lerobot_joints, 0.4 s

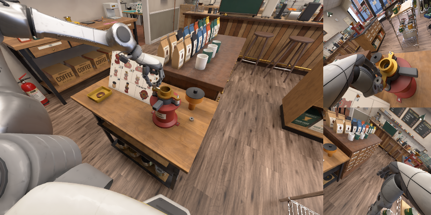R joints 16 106 31 108 -75 94 -150, 406 -388 444, 0 0 -100, 100 0 0, 104, tips 9 -10 133, 25 112 135, 7 113 135, -11 113 131. L joints 115 89 -125 109 -45 35 139, 551 270 221, 2 -2 -100, -59 81 -3, 17, tips 16 -33 134, 26 -66 136, 6 -67 135, -11 -47 60. Torso joints 646. Base. Head 25 45. Camera 127 34 546, 64 29 -71, 42 -91 0
{"right_j1.pos": 15.9, "right_j2.pos": 106.4, "right_j3.pos": 30.7, "right_j4.pos": 108.5, "right_j5.pos": -75.0, "right_j6.pos": 93.6, "right_j7.pos": -149.8, "right_grip.pos": 100, "right_thumb_x.pos": 8.8, "right_thumb_y.pos": -10.0, "right_thumb_z.pos": 133.1, "right_index_x.pos": 24.9, "right_index_y.pos": 112.2, "right_index_z.pos": 134.9, "right_middle_x.pos": 6.5, "right_middle_y.pos": 112.7, "right_middle_z.pos": 135.3, "right_ring_x.pos": -11.4, "right_ring_y.pos": 113.1, "right_ring_z.pos": 131.4, "left_j1.pos": 114.8, "left_j2.pos": 88.8, "left_j3.pos": -124.7, "left_j4.pos": 108.9, "left_j5.pos": -44.8, "left_j6.pos": 34.6, "left_j7.pos": 138.6, "left_grip.pos": 16, "left_thumb_x.pos": 15.7, "left_thumb_y.pos": -33.3, "left_thumb_z.pos": 134.2, "left_index_x.pos": 26.3, "left_index_y.pos": -66.4, "left_index_z.pos": 135.5, "left_middle_x.pos": 6.3, "left_middle_y.pos": -66.7, "left_middle_z.pos": 135.0, "left_ring_x.pos": -10.8, "left_ring_y.pos": -46.9, "left_ring_z.pos": 60.1, "t1.pos": 645.9, "forward.pos": 0.0, "left.pos": 0.0, "turn_left.pos": 0.0, "pan.pos": 24.8, "tilt.pos": 45.3}

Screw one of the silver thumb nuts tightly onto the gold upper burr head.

{"right_j1.pos": 15.9, "right_j2.pos": 106.5, "right_j3.pos": 30.6, "right_j4.pos": 108.4, "right_j5.pos": -75.0, "right_j6.pos": 93.6, "right_j7.pos": -149.9, "right_grip.pos": 100, "right_thumb_x.pos": 8.8, "right_thumb_y.pos": -9.9, "right_thumb_z.pos": 133.1, "right_index_x.pos": 24.9, "right_index_y.pos": 112.2, "right_index_z.pos": 134.9, "right_middle_x.pos": 6.5, "right_middle_y.pos": 112.7, "right_middle_z.pos": 135.4, "right_ring_x.pos": -11.4, "right_ring_y.pos": 113.0, "right_ring_z.pos": 131.4, "left_j1.pos": 113.9, "left_j2.pos": 88.5, "left_j3.pos": -124.7, "left_j4.pos": 109.0, "left_j5.pos": -44.9, "left_j6.pos": 33.5, "left_j7.pos": 138.3, "left_grip.pos": 2, "left_thumb_x.pos": 15.7, "left_thumb_y.pos": -51.4, "left_thumb_z.pos": 128.2, "left_index_x.pos": 24.2, "left_index_y.pos": -55.9, "left_index_z.pos": 131.8, "left_middle_x.pos": 6.5, "left_middle_y.pos": -58.3, "left_middle_z.pos": 131.6, "left_ring_x.pos": -10.8, "left_ring_y.pos": -46.3, "left_ring_z.pos": 60.5, "t1.pos": 645.8, "forward.pos": 0.0, "left.pos": 0.0, "turn_left.pos": 0.0, "pan.pos": 24.8, "tilt.pos": 45.3}
